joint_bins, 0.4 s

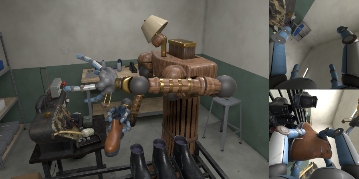R joints -13 22 -43 128 10 -53 53, 507 351 1198, 48 88 0, 62 -33 71, 74, tips 0 -55 177, 41 -4 176, -4 39 176, -47 2 176. L joints 102 111 -76 108 14 32 14, 663 441 1523, 75 -67 0, 67 75 -4, 195, tips 0 110 179, 110 0 179, 0 -110 179, -110 0 179. Torso joints 325. Base. Camera 722 1415 1823, -28 -89 -36, -95 32 -4

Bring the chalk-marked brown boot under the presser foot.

128 128 128 127 128 128 128 77 128 128 128 129 129 128 129 128 128 128 127 128 127 128 127 127 128 128 128 255 128 128 128 128 128 128 128 128 128 128 128 128 128 59 89 126
